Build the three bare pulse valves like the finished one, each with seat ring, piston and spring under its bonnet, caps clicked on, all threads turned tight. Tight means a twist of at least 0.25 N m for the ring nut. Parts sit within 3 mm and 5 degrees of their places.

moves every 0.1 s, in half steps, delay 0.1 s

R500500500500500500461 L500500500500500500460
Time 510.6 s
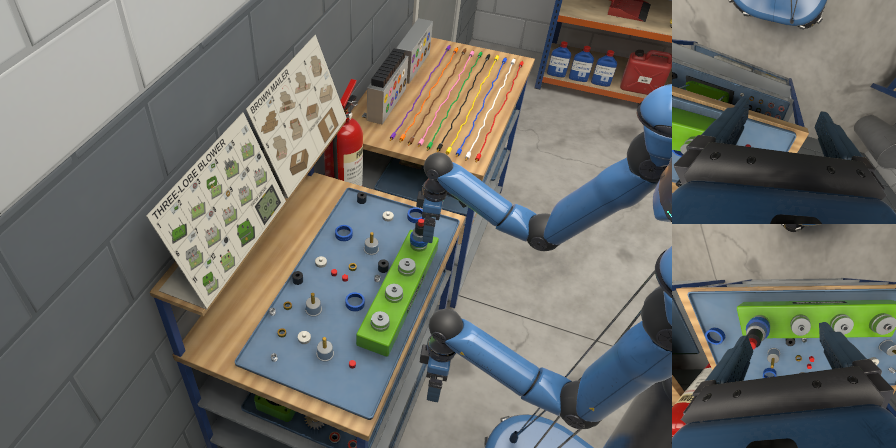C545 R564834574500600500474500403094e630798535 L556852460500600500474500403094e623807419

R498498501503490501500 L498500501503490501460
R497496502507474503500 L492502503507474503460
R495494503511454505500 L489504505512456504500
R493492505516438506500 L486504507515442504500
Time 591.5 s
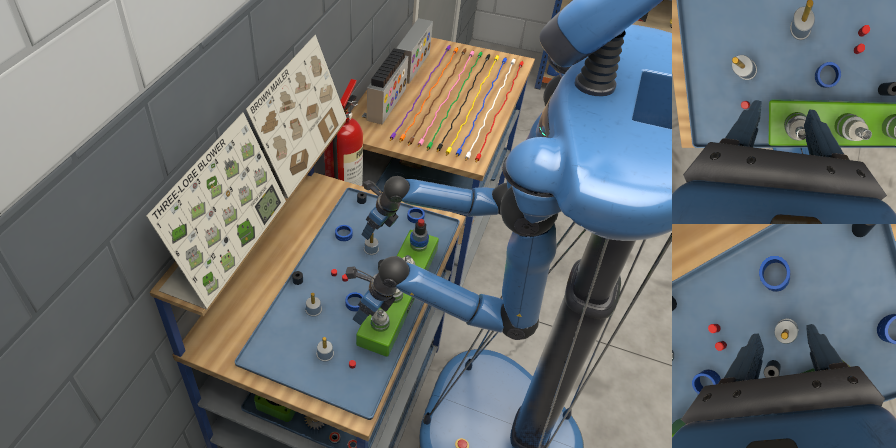C545 R524866604473594521563500578062e619815584 L508855513471594517550500586062e599817483

L413530466499480503500
L426528471498484501500
L444526478498488501500
L464526486
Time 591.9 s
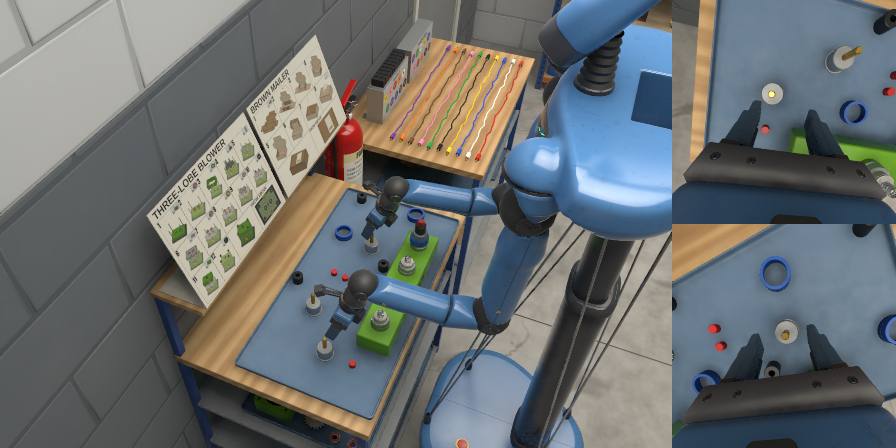C545 R524866604473594521563500578062e619815584 L490861506469594513538500593062e586817485

L480522492500498500500
L493514497500498500500
L500508500
hold
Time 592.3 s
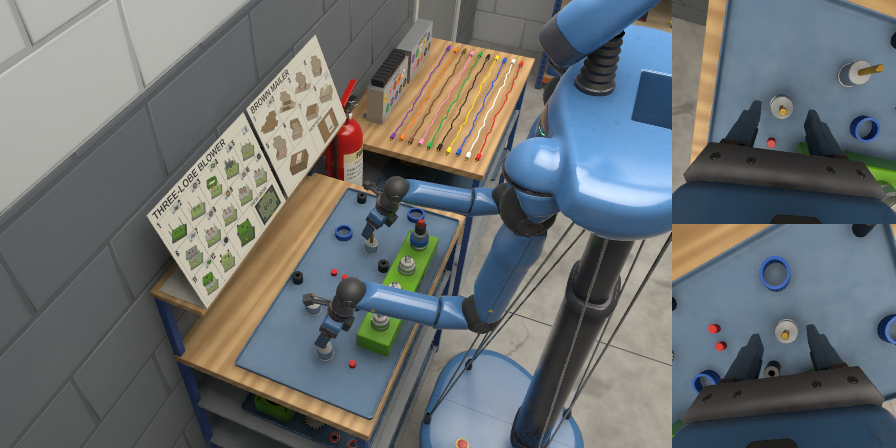C545 R524866604473594521563500578062e619815584 L486866504469594512536500593062e584817486

hold
hold
L500514500
L500530500
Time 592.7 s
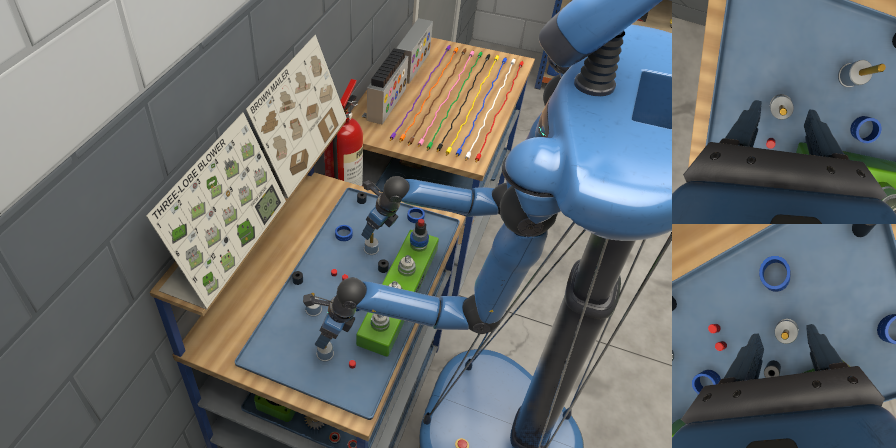C545 R524866604473594521563500578062e619815584 L486867504468594512536500593062e584817486

L500540500
L500544500
L500546500
L502544499
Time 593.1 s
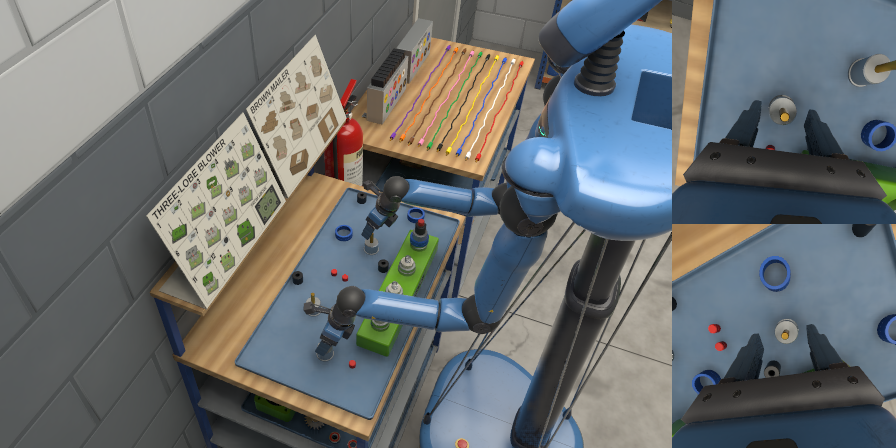C545 R524866604473594521563500578062e619815584 L486877504468594512536500593062e584817486

L502536499
L500526500
L500516500
L500508500
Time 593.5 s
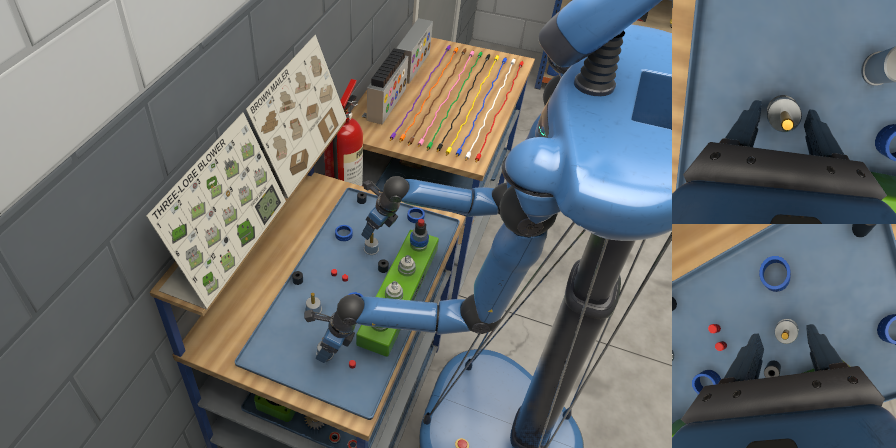C545 R524866604473594521563500578062e619815584 L486883504468594512536500593062e583817486

L501504502
hold
hold
hold
L499500498501500502476
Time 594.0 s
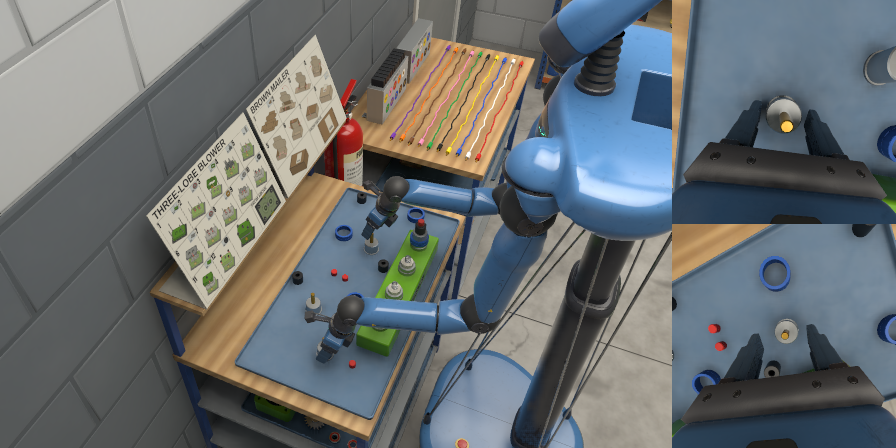C545 R524866604473594521563500578062e619815584 L486884504468594512536500593062e583817486

hold
L502498499500500500500
hold
hold
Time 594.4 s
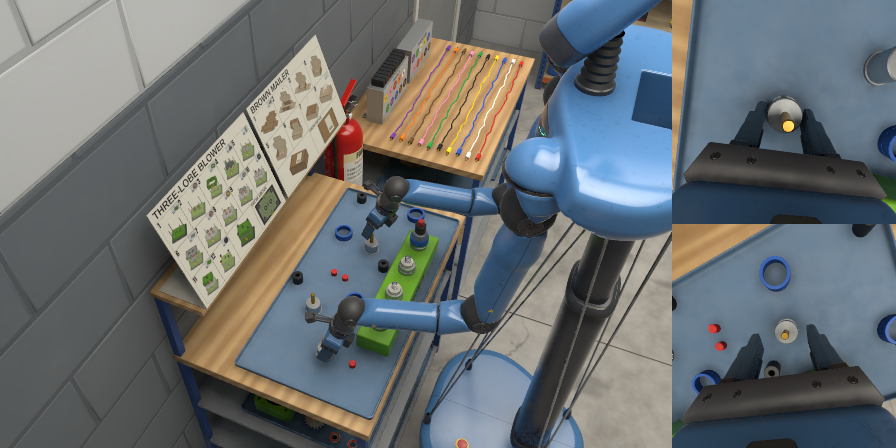C545 R524866604473594521563500578062e619815584 L486884504468594512536500593045e584817486

hold
L501490502
L501474502500500500493
L509456503500502500504
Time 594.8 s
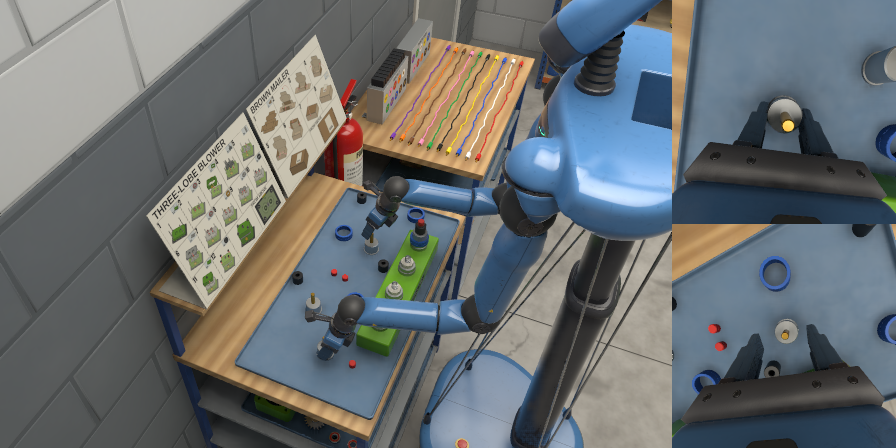C545 R524866604473594521563500578062e619815584 L486881504468594512536500593044e584817486

L525440507500504500500
L541430513500508500500
L557424519500510500500
L570426524500514500500
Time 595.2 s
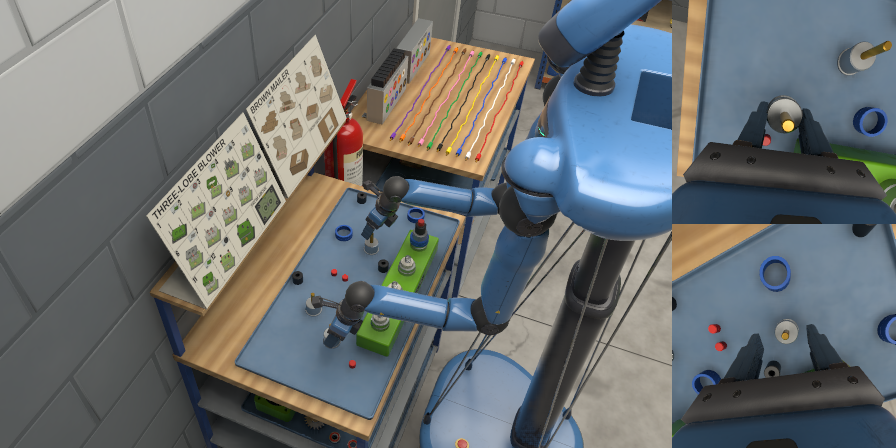C545 R524866604473594521563500578062e619815584 L495866507468594514541500591044e592818485

L574432526500516500500
L578438529501518497500
L581442529501520497500
L580452527502520499500
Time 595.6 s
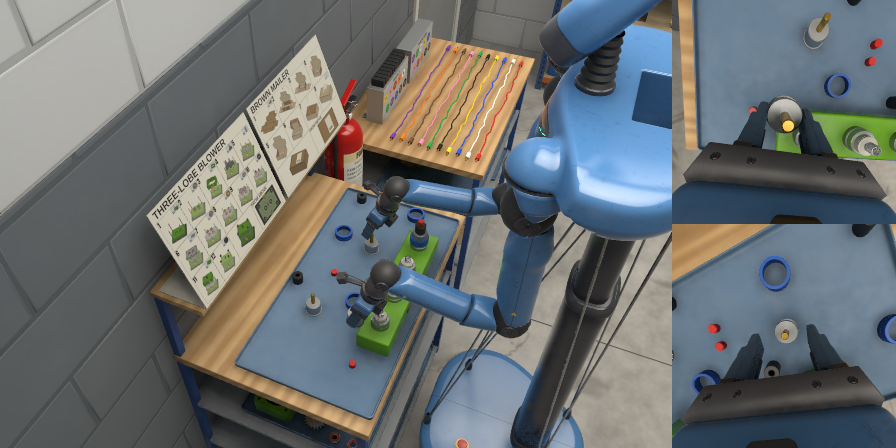C545 R524866604473594521563500578062e619815584 L512851513471594518552500585044e604817481

L574468526500520500500
L558488521500516500500
L535512512502510499500
L516522506502506499500
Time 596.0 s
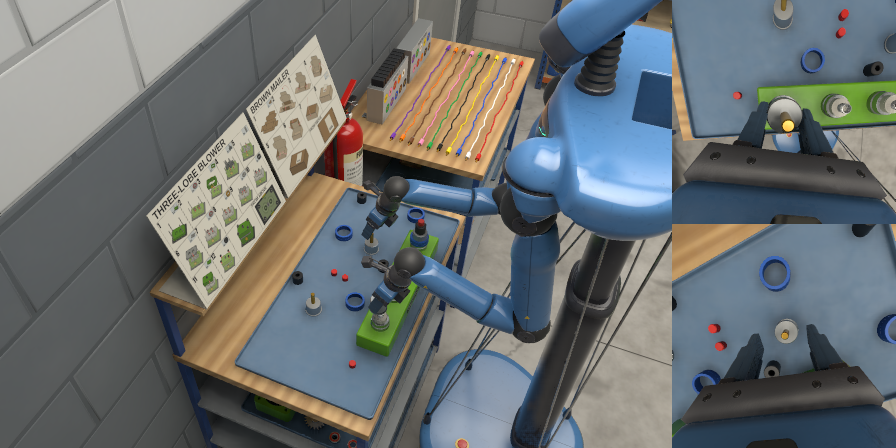C545 R524866604473594521563500578062e619815584 L525849518473594521562500578044e612816477

L505518504
L501510502
hold
hold
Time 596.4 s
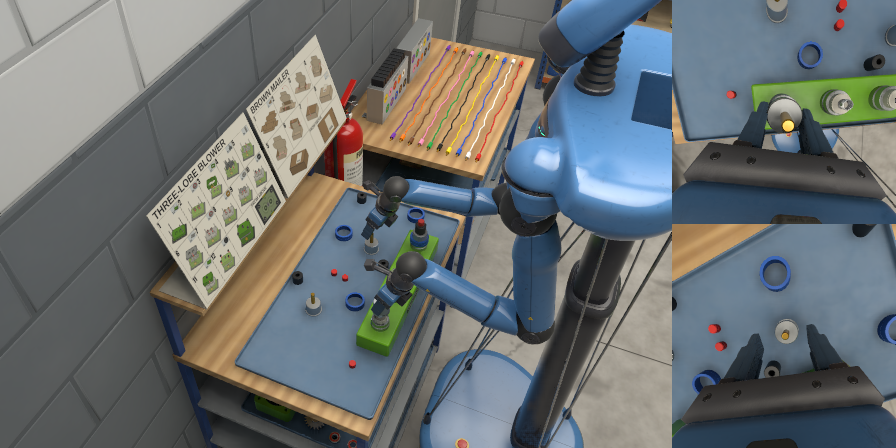C545 R524866604473594521563500578062e619815584 L526851518473594522563500578044e613815476

hold
L500510500
L500520500
L500526500
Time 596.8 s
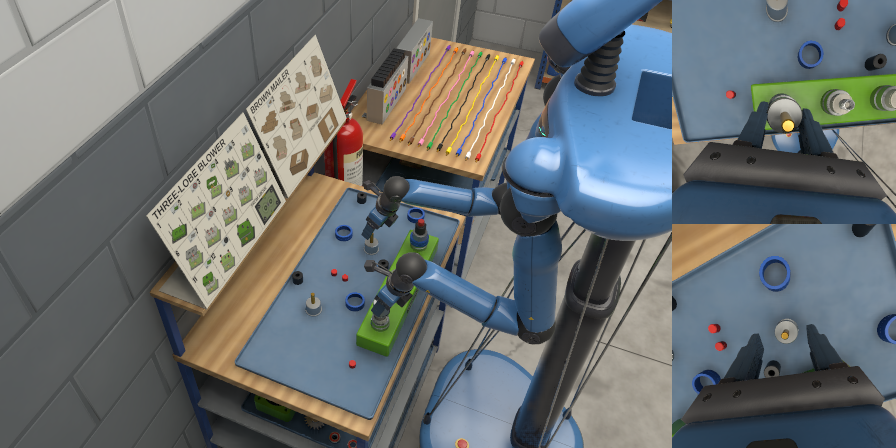C545 R524866604473594521563500578062e619815584 L526854518473594522563500578044e614815476

L500526500
L502522499
L502518499
L500516500
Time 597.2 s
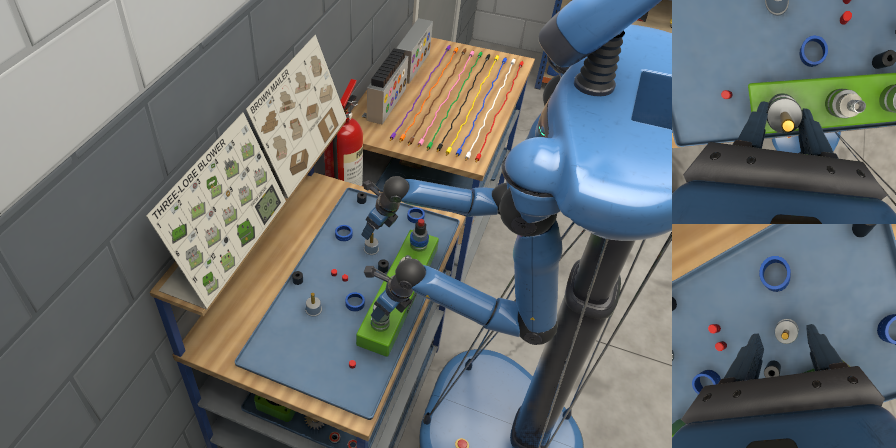C545 R524866604473594521563500578062e619815584 L526859518473594522563500578044e615815476

L500514500
L500510500
L500506500
hold
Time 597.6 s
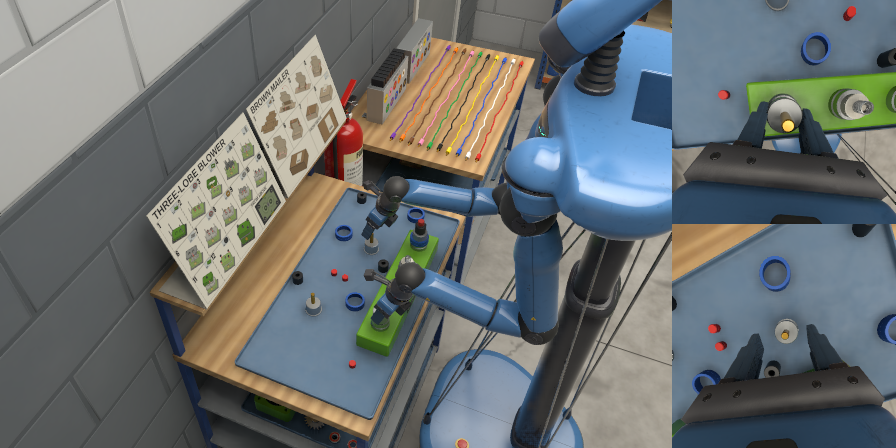C545 R524866604473594521563500578062e619815584 L526861518473594522563500578044e615815476

hold
L500502500500500500518
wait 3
L500500500
hold
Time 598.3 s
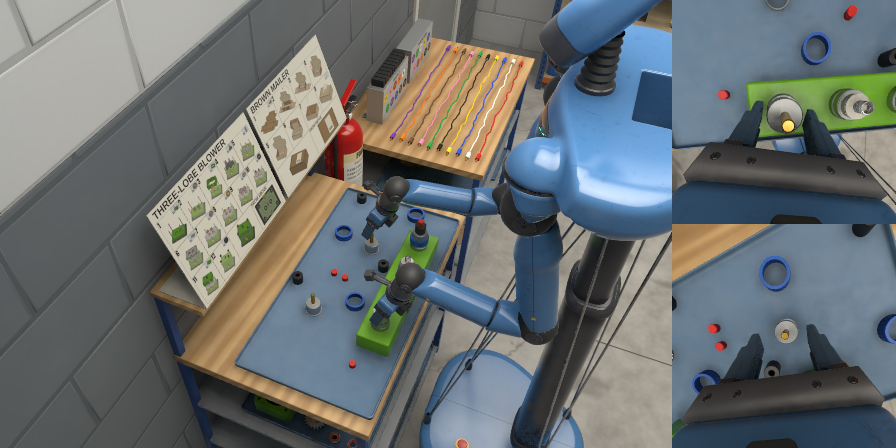C545 R524866604473594521563500578062e619815584 L526862518473594522563500578062e615815476

L500492500
L500482500
L495472503
L486466507
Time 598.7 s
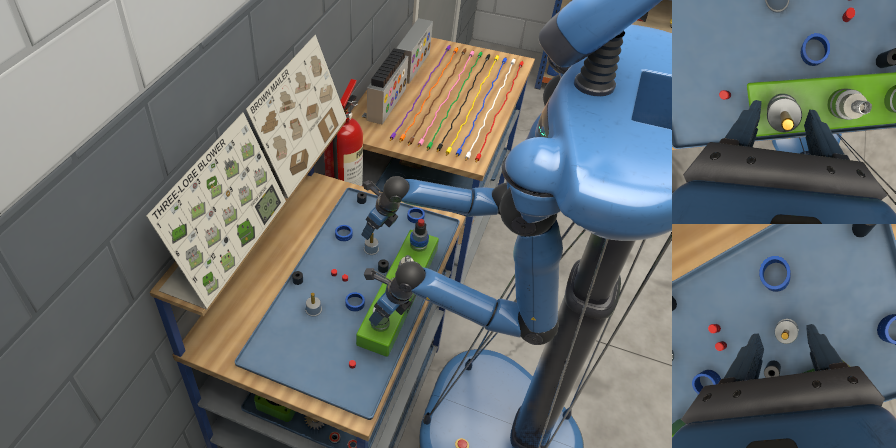C545 R524866604473594521563500578062e619815584 L526859518473594522563500578062e614815476

L471468515
L456478524
L441490531
L430502536
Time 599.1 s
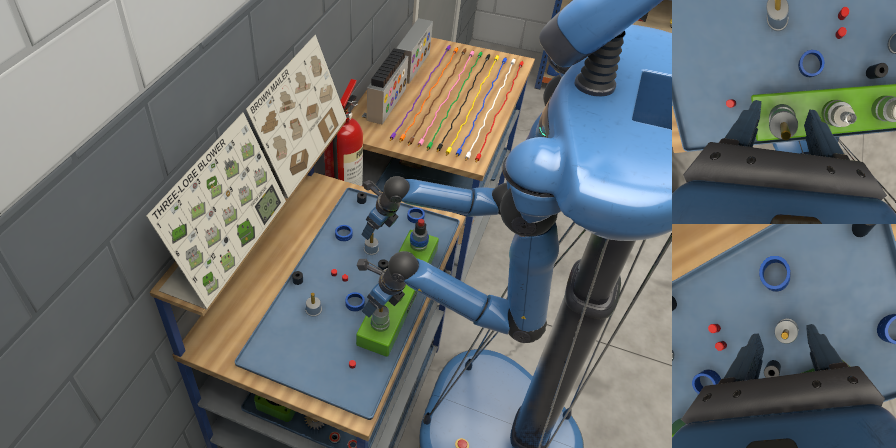C545 R524866604473594522563500578062e619815584 L518853522473594522563500578062e603817480

L422510542
L414516545
L409520548
L408522549
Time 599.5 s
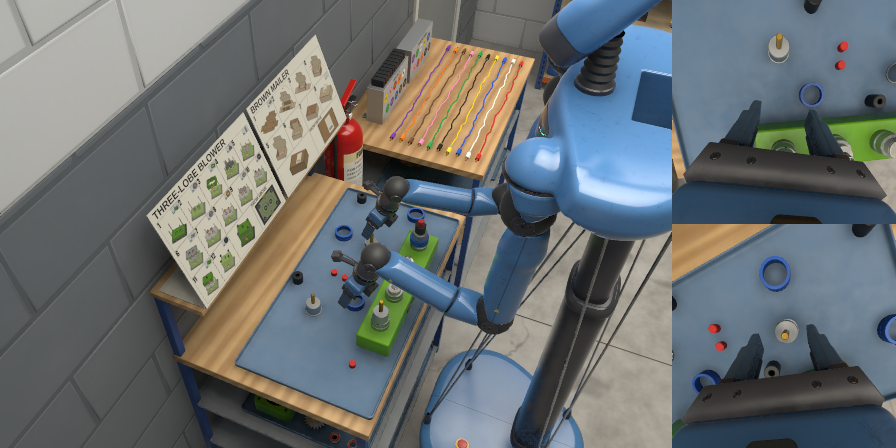C545 R524866604473594522563500578062e619815584 L499856532474594522563500578062e584817489

L414524545
L427522539
L446522530
L465522520
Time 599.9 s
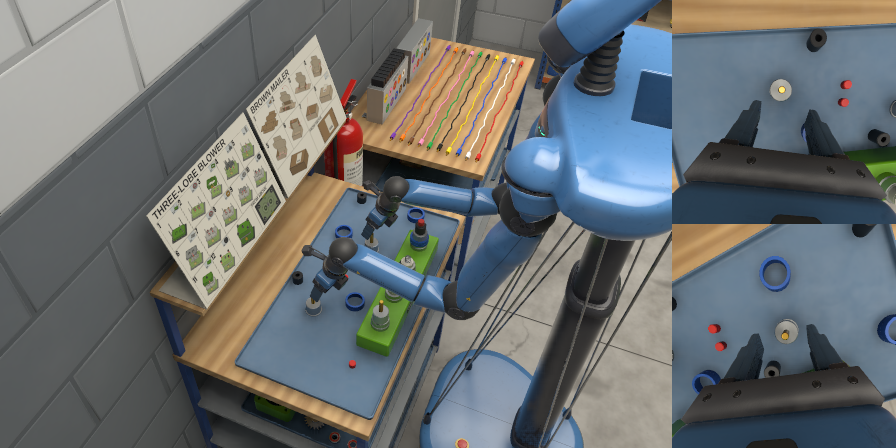C545 R524866604473594522563500578062e619815584 L481861541474594522563500578062e568813496

L480520509
L492514503
L500508500
hold
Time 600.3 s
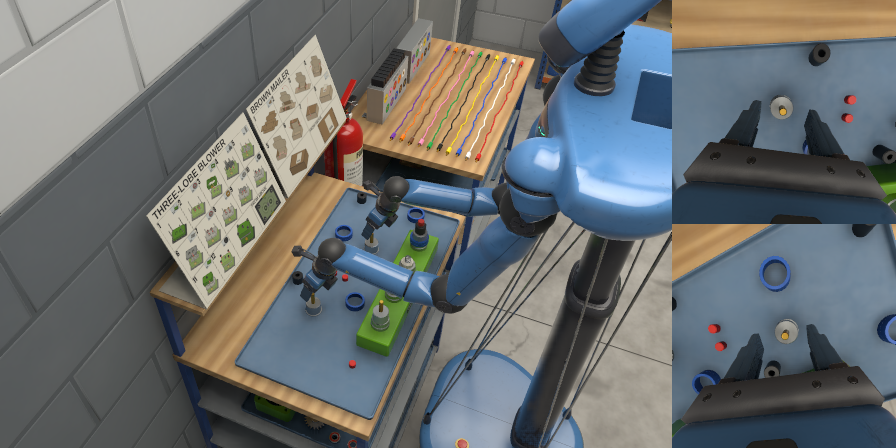C545 R524866604473594521563500578062e619815584 L477865543473594522563500578062e566812497

hold
hold
L500514500
L500528500
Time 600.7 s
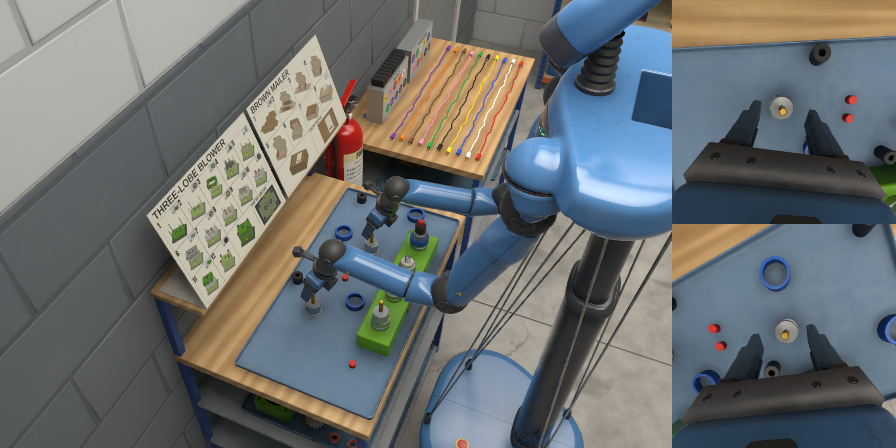C545 R524866604473594521563500578062e619815584 L478868543473594522563500578062e566812497

L500538500
L500544500
L500546500
L502544499
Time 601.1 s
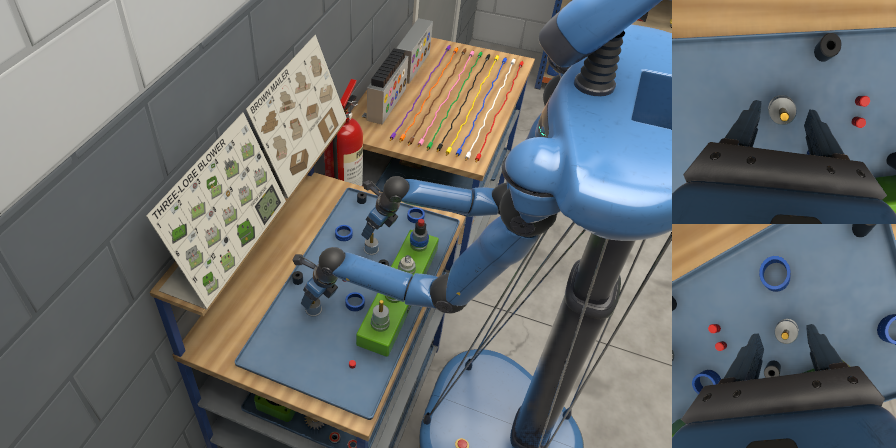C545 R524866604473594521563500578062e619815584 L477878543473594522563500578062e565812497

L502538499
L500528500
L500516500
L500508500
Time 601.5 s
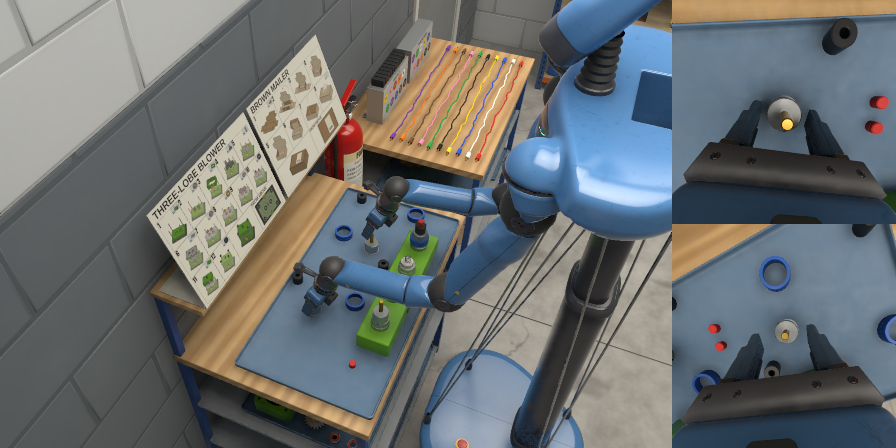C545 R524866604473594521563500578062e619815584 L477883543473594522563500578062e564811498

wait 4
L500500500500500500475
hold
hold
hold
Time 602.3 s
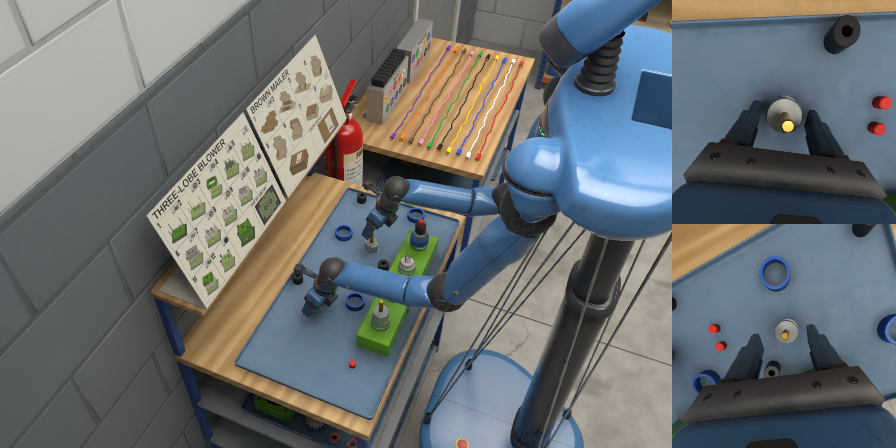C545 R524866604473594521563500578062e619815584 L477884543473594522563500578062e564811498

hold
hold
L502496499
L504480499
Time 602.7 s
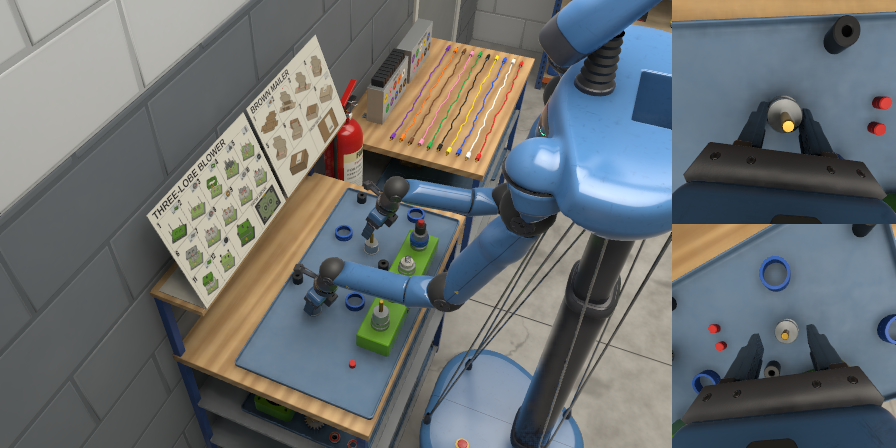C545 R524866604473594521563500578062e619815584 L477884543473594522563500578044e564811498

L510464500
L532454500500502500504
L555448498500506500500
L573444500500508500500
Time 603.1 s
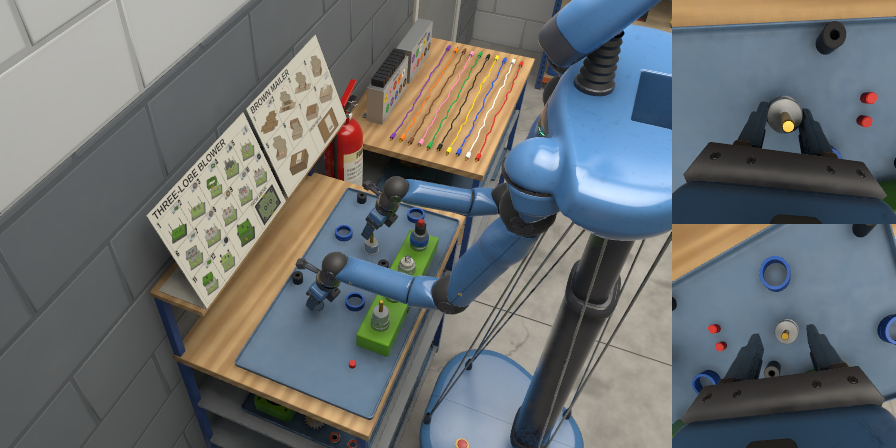C545 R523866604473594521563500578062e619815584 L482875543473594522564500577044e572814495

L588442500499510498500
L592444499499510498500
L592444499500512500500
L592444499500514500500
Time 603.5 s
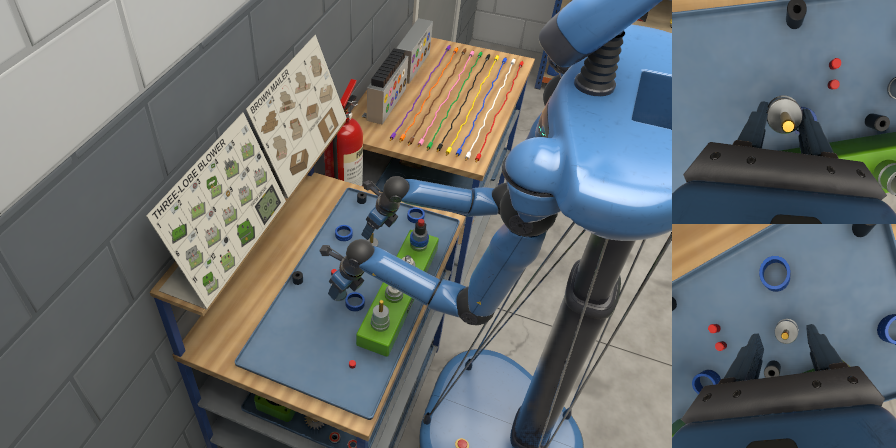C545 R524866604473594521563500578062e619815584 L501863543475594523569501572044e587817489

L592446499501514497500
L595448500501516497500
L595452500500518500500
L588464500500516500500
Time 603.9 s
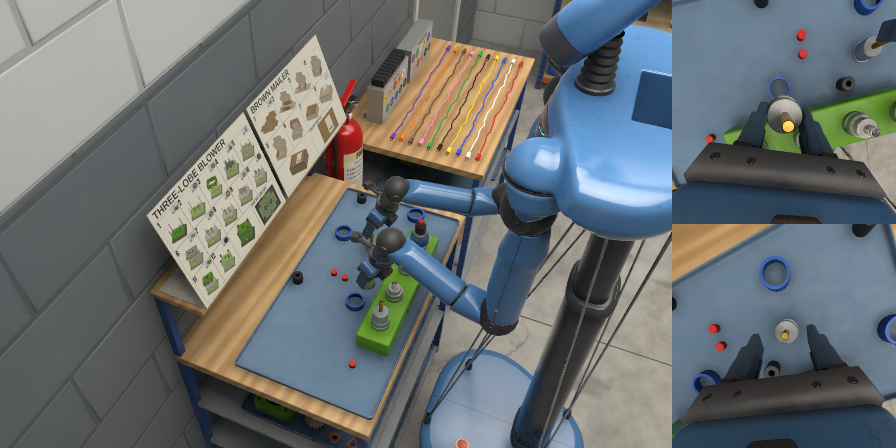C545 R524866604473594521563500578062e619815584 L522850543478594526577500563044e598817481

L576482501501516497500
L552506501501512497500
L527522501500506500500
L511522502500504500500
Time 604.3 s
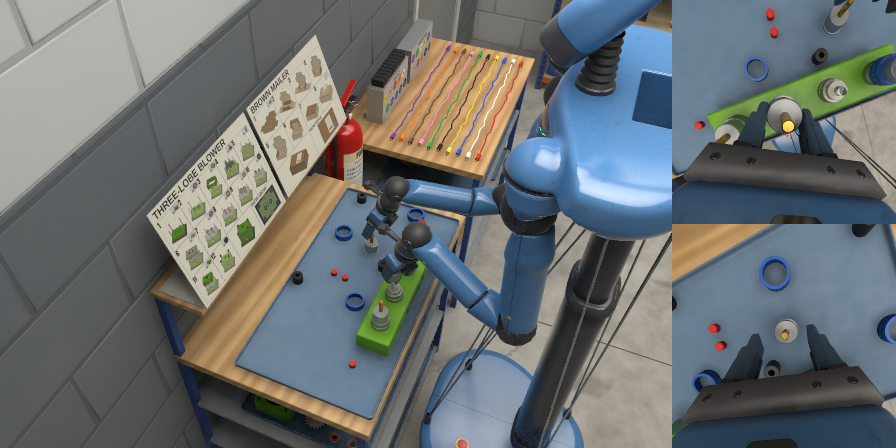C545 R524866604473594521563500578062e619815584 L536848543481594528583500556044e604817475

L503514501
hold
L502500499
hold
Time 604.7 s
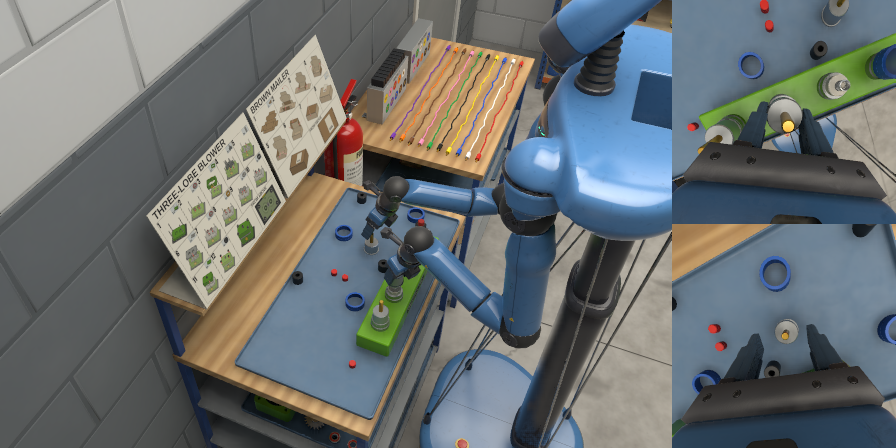C545 R524866604473594521563500578062e619815584 L537851544481594529584500554044e605816474

hold
L498510501
L498522501
L500526500
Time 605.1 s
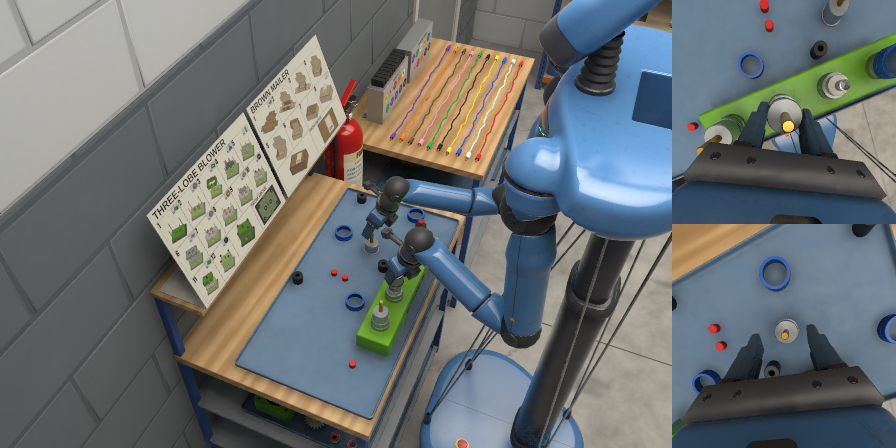C545 R524866604473594521563500578062e619815584 L537854544481594529584500555044e605816474

L500526500
L502522499
L502518499
L500516500
